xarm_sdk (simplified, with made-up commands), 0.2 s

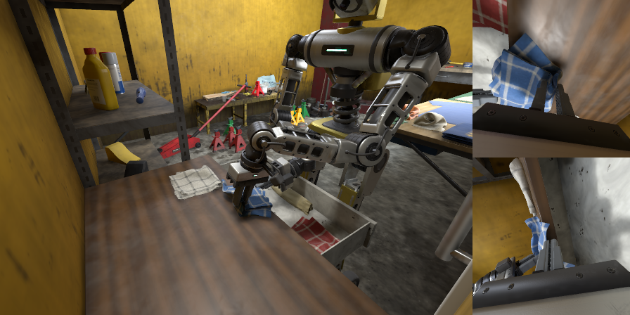R 415 7 819, 96 -11 -24, -24 2 -97, 2. L 533 75 859, 19 -17 -97, 98 1 19, 19. Base. Camera 809 517 1269, -45 -76 -46, -85 52 -2
right.set_servo_cartesian([414.7, 6.7, 819.5, -103.9, -0.3, -96.2])
right.set_gripper_position(15)
left.set_servo_cartesian([533.3, 75.5, 858.9, 168.9, 9.5, 88.6])
left.set_gripper_position(143)
base.move(0.0, 0.0, 0.0)

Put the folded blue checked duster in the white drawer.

right.set_gripper_position(38)
left.set_servo_cartesian([533.2, 75.5, 862.9, 168.9, 9.7, 88.6])
base.move(-0.1, 0.0, 0.0)
